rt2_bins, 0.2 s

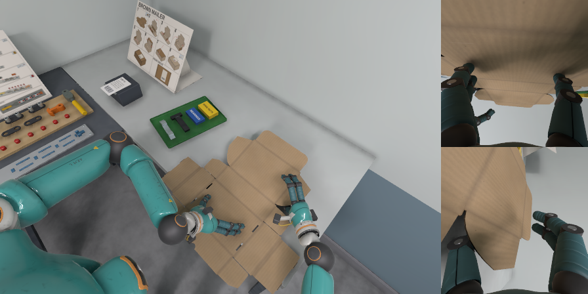R 657 -94 76, 59 77 -22, 15 16 97, 60, tips 0 -40 146, 12 38 147, -12 38 146. L 464 4 22, 70 -7 -71, 5 100 -4, 126, tips 0 77 145, 12 -74 146, -12 -74 147. Base. Camera 240 -182 759, 45 41 -80, 70 -72 2

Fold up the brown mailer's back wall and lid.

0 115 127 151 135 121 154 134 128 128 128 128 128 128 128 128 128 129 128 124 128 128 128 0 128 128 128 128 128 128 128 128 128 128 128 128
